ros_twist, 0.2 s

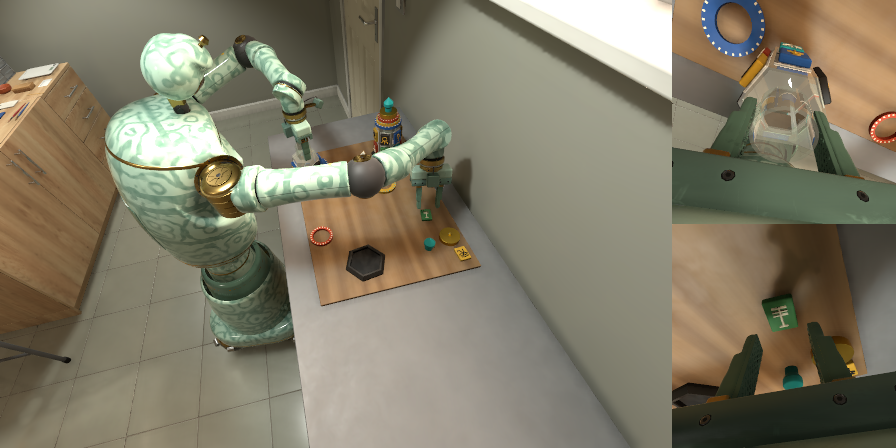R 587 -438 62, -20 -25 -95, 79 -61 0, 45. L 384 -75 168, 0 0 -100, -19 -98 0, 52. Base. Camera 45 -826 787, 30 55 -78, 80 -59 -11

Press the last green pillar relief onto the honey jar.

right_twist: {linear: {x: -0.015, y: -0.013, z: -0.116}, angular: {x: 0.04, y: -0.02, z: -0.03}}
right_gripper: {position: 0.045}
left_twist: {linear: {x: 0.000, y: 0.000, z: 0.000}, angular: {x: 0.00, y: 0.00, z: 0.00}}
left_gripper: {position: 0.042}
cmd_vel: {linear: {x: 0.000, y: 0.000}, angular: {z: 0.00}}
